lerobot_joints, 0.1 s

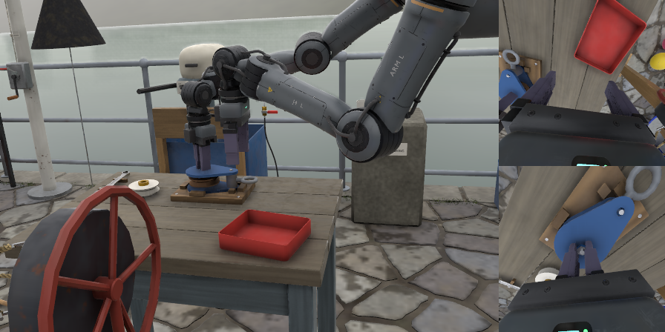R joints 48 6 -11 34 -54 -75 6, 629 -215 89, 0 0 -100, -77 64 0, 16. L joints 18 -6 -32 95 11 -114 22, 463 14 195, 0 0 -100, 0 100 0, 94. Torso joints 613. Base. Camera 195 1067 507, 21 -93 -30, -98 -21 -6
{"right_j1.pos": 47.8, "right_j2.pos": 6.1, "right_j3.pos": -11.0, "right_j4.pos": 34.0, "right_j5.pos": -53.7, "right_j6.pos": -74.7, "right_j7.pos": 5.8, "right_grip.pos": 17, "left_j1.pos": 18.4, "left_j2.pos": -6.4, "left_j3.pos": -32.0, "left_j4.pos": 94.9, "left_j5.pos": 10.9, "left_j6.pos": -114.1, "left_j7.pos": 22.3, "left_grip.pos": 100, "t1.pos": 613.0, "forward.pos": 0.0, "left.pos": 0.0, "turn_left.pos": 0.0}

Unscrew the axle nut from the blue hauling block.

{"right_j1.pos": 51.8, "right_j2.pos": 7.2, "right_j3.pos": -17.9, "right_j4.pos": 28.6, "right_j5.pos": -58.7, "right_j6.pos": -68.2, "right_j7.pos": -14.8, "right_grip.pos": 0, "left_j1.pos": 18.4, "left_j2.pos": -6.3, "left_j3.pos": -32.0, "left_j4.pos": 94.9, "left_j5.pos": 10.9, "left_j6.pos": -114.2, "left_j7.pos": 22.2, "left_grip.pos": 100, "t1.pos": 612.9, "forward.pos": -0.2, "left.pos": 0.1, "turn_left.pos": 0.0}
